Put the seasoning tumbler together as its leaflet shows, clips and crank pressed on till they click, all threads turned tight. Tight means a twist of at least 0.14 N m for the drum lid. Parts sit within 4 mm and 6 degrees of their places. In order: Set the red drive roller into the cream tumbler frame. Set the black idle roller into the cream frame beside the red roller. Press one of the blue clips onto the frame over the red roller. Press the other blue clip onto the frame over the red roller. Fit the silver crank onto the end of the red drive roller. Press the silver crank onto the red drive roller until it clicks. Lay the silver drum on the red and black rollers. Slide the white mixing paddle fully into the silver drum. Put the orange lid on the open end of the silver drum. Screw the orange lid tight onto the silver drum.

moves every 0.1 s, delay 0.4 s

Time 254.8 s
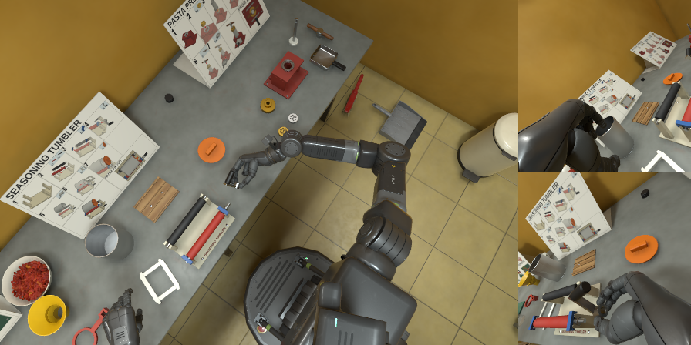C572 R482780332454529416430546554013t516533624i524562625m506561625r489542556l478542551e599751344 L418748241484589543532546417031t515485624i515422625m507456574r490460566l478461559e455713125

R495513488490503498500
R494515488495501499500
R494513491
R495508494
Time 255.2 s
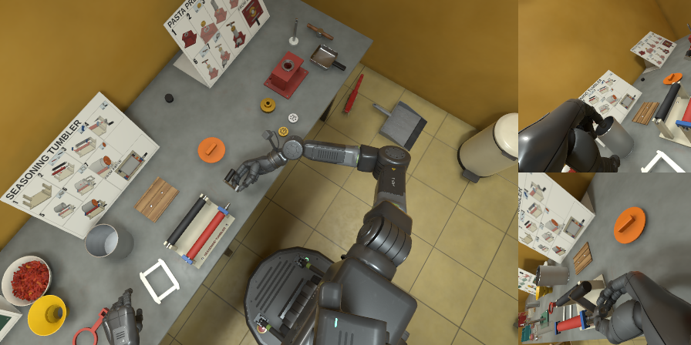C572 R482781329445505416440568543013t516533624i524562625m506561625r489542556l478542551e600754341 L418748241484589543532546417031t515485624i515422625m507456574r490460566l478461559e455713125

R498503498
R499501499500501500500
R500500500
hold
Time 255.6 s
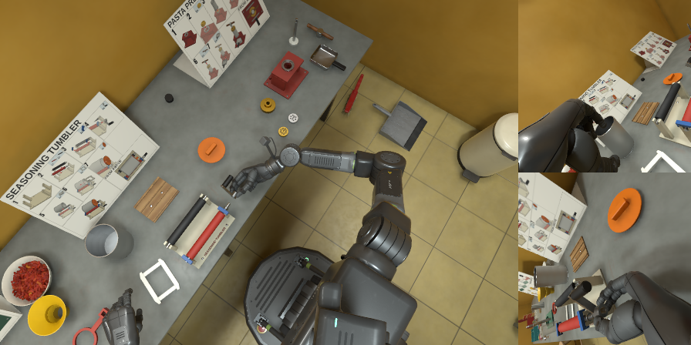C572 R480785325444500417442572539013t516533624i524562625m506561625r489542556l478542551e598758339 L418748241484589543532546417031t515485624i515422625m507456574r490460566l478461559e455713125

hold
R500499499i498491497m499489495r500501500
R499499497500499500500
R498499495
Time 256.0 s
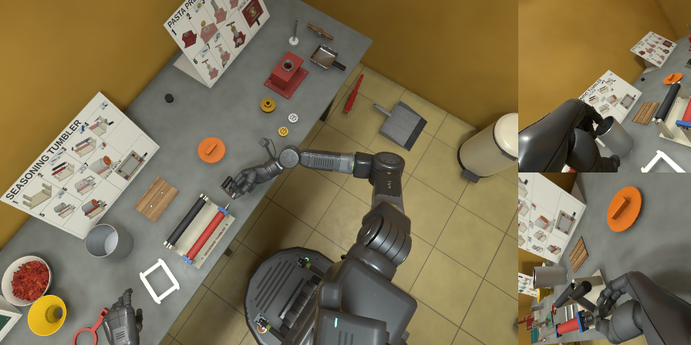C572 R479786325443500418442572539013t516533624i524562625m506561625r489542556l478542551e598758338 L418748241484589543532546417031t515485624i515422625m507456574r490460566l478461559e455713125

R496499493499498500500
R496499492
R496499493
R496499494500500501500
R496499495
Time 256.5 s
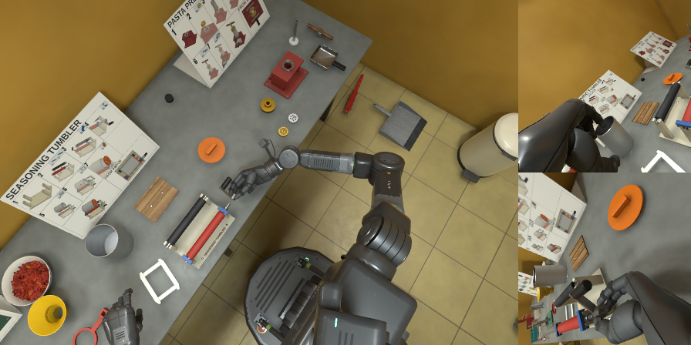C572 R479786324444500417442572539013t516533624i523562625m506561624r490543556l478542551e597759338 L418748241484589543532546417031t515485624i515422625m507456574r490460566l478461559e455713125

R497500495t500519493
R498499496
hold
R499499499
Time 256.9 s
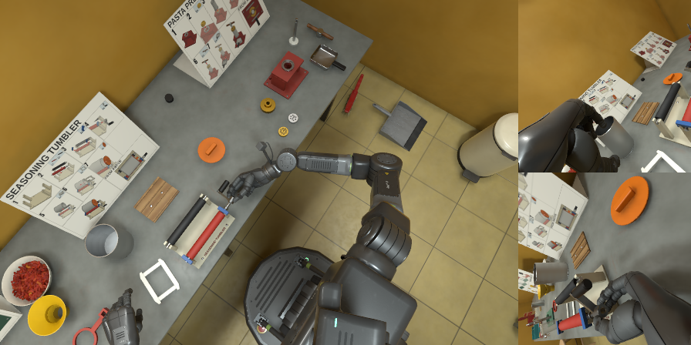C572 R478786321445499416442572538013t517533624i523562625m506560624r490543556l478542551e596760338 L418748241484589543532546417031t515485624i515422625m507456574r490460566l478461559e455713125

hold
hold
Rt499519493m500491496
Rt500525489i498487495m500488494
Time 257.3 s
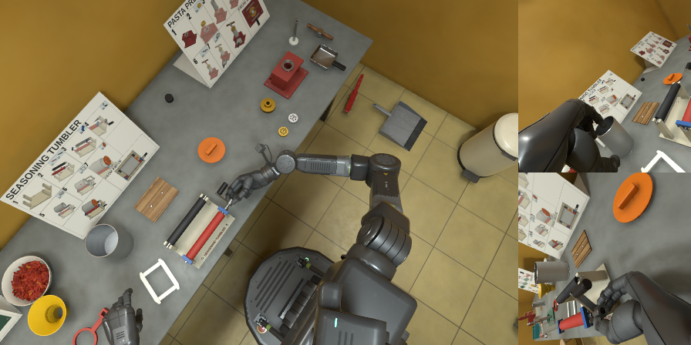C572 R477786319445499416441572538013t517533624i523562625m506560624r490543556l478542551e595760338 L418748241484589543532546417031t515485624i515422625m507456574r490460566l478461559e455713125

R499499500t503539479i497480492m499481490l501499501
R499499499t504542475i497477490m499478488
R498499497t504542475i497476489m499477487
R497499495i495475489l500500499
R495498494t511535480i489472487m500484492
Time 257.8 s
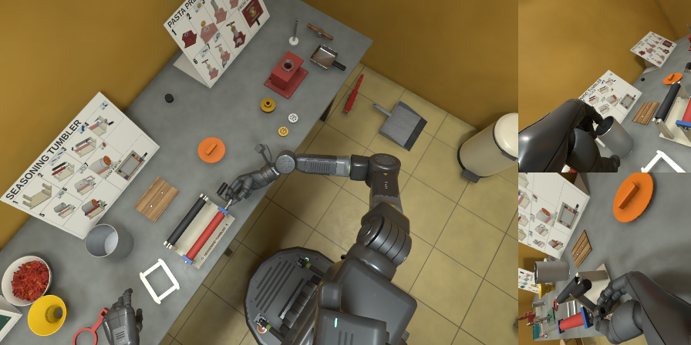C572 R477786319445499416441572538013t516533623i523562625m506560624r490543556l478542551e595760338 L418748241484589543532546417031t515485624i515422625m507456574r490460566l478461559e456713125

R493499493t513531482i490469485m500488494
R491499490t514531482i493464483
R490498488
R489498486t512534479i493471488
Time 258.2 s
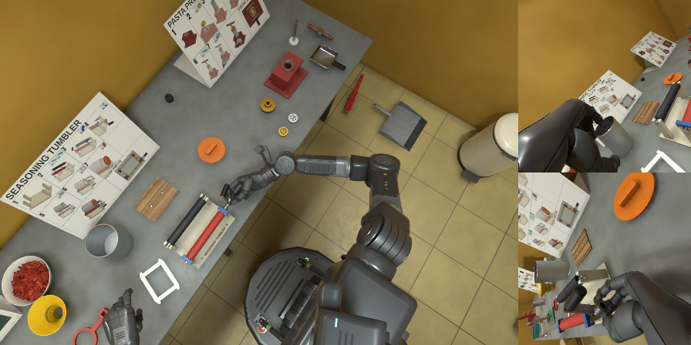C572 R476787318445499416441572538000t508545619i529563625m505549619r490543556l478541551e595760338 L418748241484589543532546417031t515485624i515422625m507456574r490460566l478461559e455713125

R488498485e492502502
R487498485
R489497489
hold
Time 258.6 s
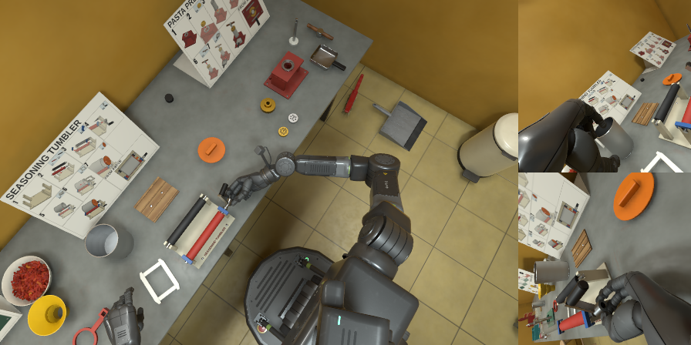C572 R476787318444499417442572538000t509544620i527565626m505547620r490543556l478541551e595761337 L418747242483589543532546417031t515485624i515422625m507456574r490460566l478461559e455713126

hold
hold
Rt515536478i492472487m499484490
hold
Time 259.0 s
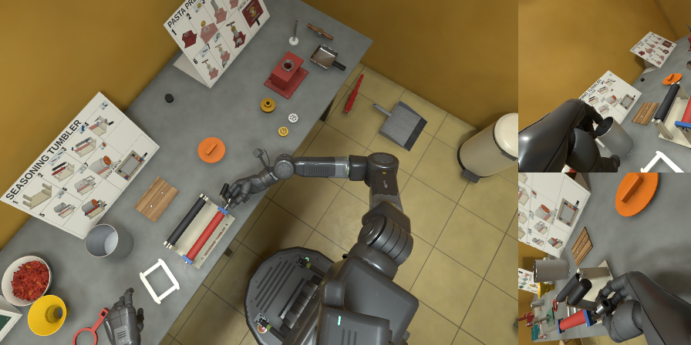C572 R475787316445500417442572538000t508543620i527563626m505550621r490543556l478541551e594760338 L418747241483589543532546417031t515485624i515422625m507456574r490460566l478461559e456713125

Rt515530481i494477489m499479487
R497496495
R497496496
R498496497
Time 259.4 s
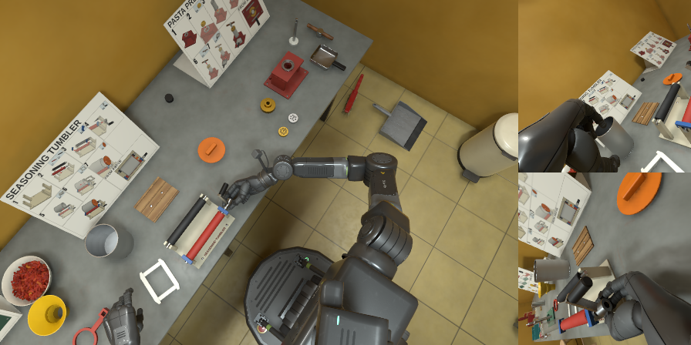C572 R474787314445499417442572538000t505550617i525557624m506553624r490543556l478541551e592761338 L418748241483589543532546417031t515485624i515422625m507456574r490460566l478461559e456713125

R500496499i495478489
R502496502
R504496505
R505496507t516529482
